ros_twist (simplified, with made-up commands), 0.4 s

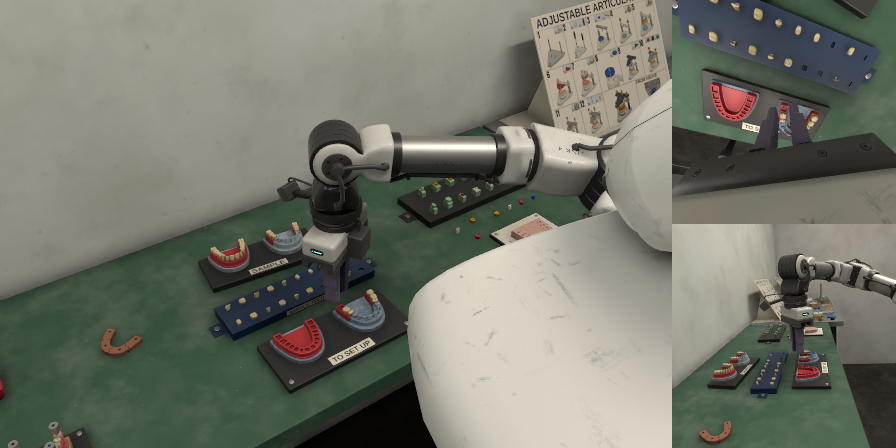R 630 97 61, 0 0 -100, 69 -73 0, 16. Base. Camera -19 338 689, 75 -28 -60, -36 -93 -1

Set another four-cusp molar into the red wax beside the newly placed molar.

twist: {linear: {x: 0.042, y: 0.022, z: 0.004}, angular: {x: 0.00, y: 0.01, z: 0.71}}
gripper: {position: 0.016}
cmd_vel: {linear: {x: 0.000, y: 0.000}, angular: {z: 0.000}}
